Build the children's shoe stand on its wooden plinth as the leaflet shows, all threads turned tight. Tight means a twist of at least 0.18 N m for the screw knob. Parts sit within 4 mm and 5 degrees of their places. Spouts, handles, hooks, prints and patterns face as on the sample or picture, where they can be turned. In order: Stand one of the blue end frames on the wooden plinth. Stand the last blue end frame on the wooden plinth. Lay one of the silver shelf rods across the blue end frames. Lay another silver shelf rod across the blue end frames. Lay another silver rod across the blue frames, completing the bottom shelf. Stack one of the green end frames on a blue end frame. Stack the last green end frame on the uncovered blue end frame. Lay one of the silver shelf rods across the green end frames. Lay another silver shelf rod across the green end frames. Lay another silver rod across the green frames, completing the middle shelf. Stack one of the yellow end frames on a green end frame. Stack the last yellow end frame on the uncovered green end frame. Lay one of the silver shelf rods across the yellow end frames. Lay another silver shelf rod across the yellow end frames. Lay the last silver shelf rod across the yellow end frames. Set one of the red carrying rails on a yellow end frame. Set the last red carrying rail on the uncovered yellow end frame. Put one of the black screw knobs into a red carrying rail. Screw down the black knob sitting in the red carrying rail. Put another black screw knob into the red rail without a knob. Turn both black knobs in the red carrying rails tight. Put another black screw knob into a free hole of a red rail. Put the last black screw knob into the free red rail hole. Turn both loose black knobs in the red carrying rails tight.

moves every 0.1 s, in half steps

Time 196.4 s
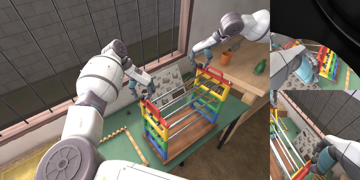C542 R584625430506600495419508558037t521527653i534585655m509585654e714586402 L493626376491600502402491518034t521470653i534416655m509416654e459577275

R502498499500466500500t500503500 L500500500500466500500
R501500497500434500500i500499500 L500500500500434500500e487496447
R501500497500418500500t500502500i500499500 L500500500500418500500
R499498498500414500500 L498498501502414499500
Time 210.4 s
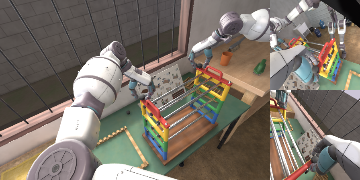C542 R584626430508600497409508540033t521529653i534581655m509584654e714585402 L493626376491600500400491499033t521469653i534416655m509417654e458574270

R499498498500418500500t500501500 L498498501500416500500
R500498500498414501500m500501501 L498498501503412501500i500499500
R499502498497410499500 L498502501503410501500e488488426
R499500498497408499500e441524520 L498500501502408499500m500499501
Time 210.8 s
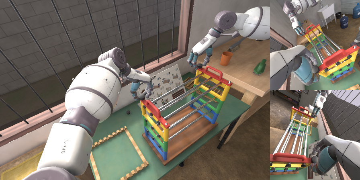C542 R585625430508600502402508480034t522530653i534585655m509585654e709587404 L493626376492599494420490441034t521470653i534415655m509415654e455572257

R500500500499410498500 L499496503504410498500
R502504499499414498500 L498502501504416498500
R499498498499418498500 L498500501503420501500e499478463
R499498498499420498500 L497498499503420501500
